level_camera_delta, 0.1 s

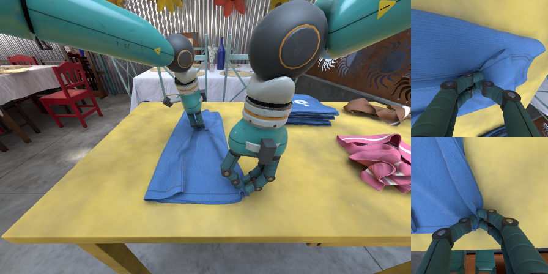R 81 239 179, -1 100 1, 100 1 0, 0, tips 0 -12 146, 12 3 148, -12 4 147. L -21 238 427, 17 92 35, -2 -35 94, 0, tips 0 0 143, 12 1 144, -12 -1 145. Base. Head 0 35. Camera 1058, 0 57 82, 100 0 0

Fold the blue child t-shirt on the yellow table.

R499496499499500498501t500517492i500488493m500489494 L500503500500500500500t500481488i500515492m500516491 B500500500
